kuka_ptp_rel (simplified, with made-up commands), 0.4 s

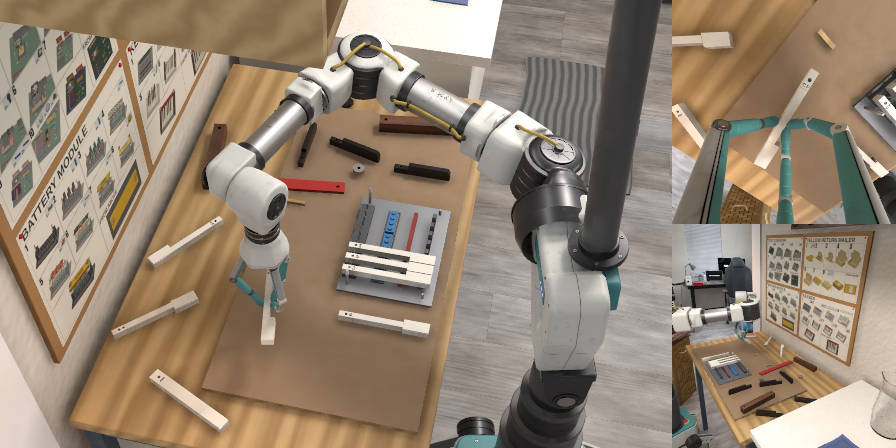R joints 105 39 -97 97 -84 88 56, 535 -106 92, 1 0 -100, -100 -1 -1, 8, tips 0 -14 198, 6 7 197, -6 7 197. Torso joints 279. Base. Camera 367 888 1513, 3 -64 -77, -100 -3 -1

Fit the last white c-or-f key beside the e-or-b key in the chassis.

PTP_REL {A1 1.38, A2 12.14, A3 0.05, A4 14.76, A5 -0.08, A6 0.89, A7 -21.62}
GRIP(0.0)
